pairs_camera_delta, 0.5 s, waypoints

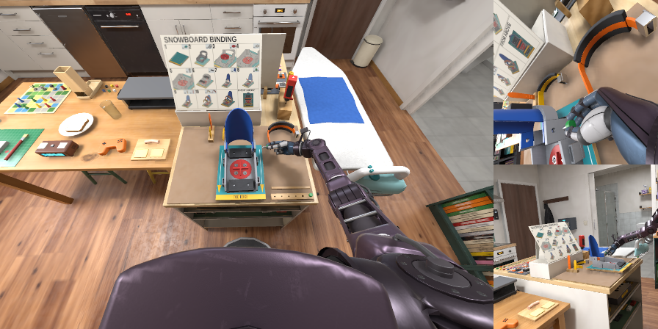R 100 -79 736, -99 12 5, 2 -28 96, 8, tips 12 30 105, 20 51 105, 5 51 105, -9 35 47, -18 36 43. Base. Head 2 60. Camera 695, 0 -50 -87

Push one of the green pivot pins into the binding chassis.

position x=-23 y=-1 z=+3 rotation rx=-1.5 ry=-3.8 rz=+4.6 grip=-8 thumb thumb_x=+2 thumb_y=+14 thumb_z=-5 index index_x=-2 index_y=-7 index_z=-2 middle middle_x=+1 middle_y=-6 middle_z=-3 ring ring_x=+0 ring_y=+0 ring_z=+0 little little_x=+0 little_y=+0 little_z=+0 | base forward=+0 left=+0 turn_left=+0.0 | head pan=-0.1 tilt=+0.0
